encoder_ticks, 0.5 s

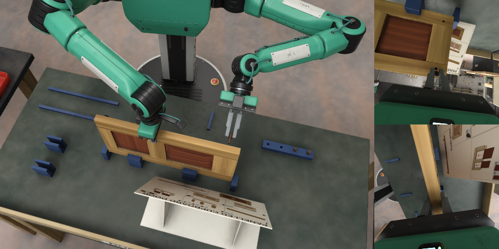R joints 121 5 -117 73 -53 79 -24, 635 32 253, 0 0 -100, 99 -16 0, 21. L joints 95 67 -88 130 41 -63 68, 610 263 265, 87 -12 -49, 14 99 0, 11. Torso joints 505. Base. Camera 1111 188 1244, -47 -6 -88, -11 99 -1
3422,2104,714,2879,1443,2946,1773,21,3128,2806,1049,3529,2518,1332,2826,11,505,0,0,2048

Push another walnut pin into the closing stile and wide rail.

3418,2104,713,2880,1444,2944,1774,0,3106,2792,1043,3501,2497,1359,2824,0,505,0,0,2048
